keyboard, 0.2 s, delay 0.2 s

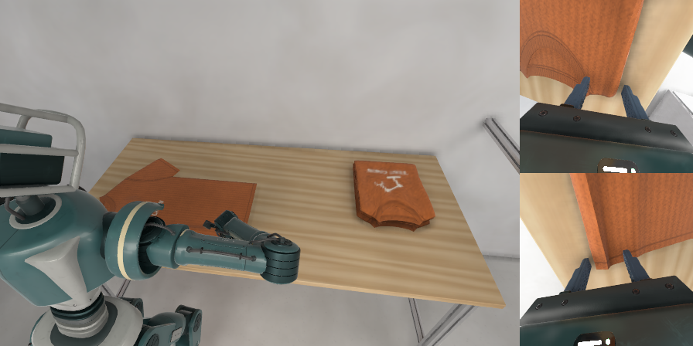R -123 922 630, 3 97 25, 12 -25 96, 59. L -738 922 711, 4 97 25, -14 25 -96, 58. Base. Camera 1751, -2 67 74, 100 4 0

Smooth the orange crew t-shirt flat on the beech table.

-
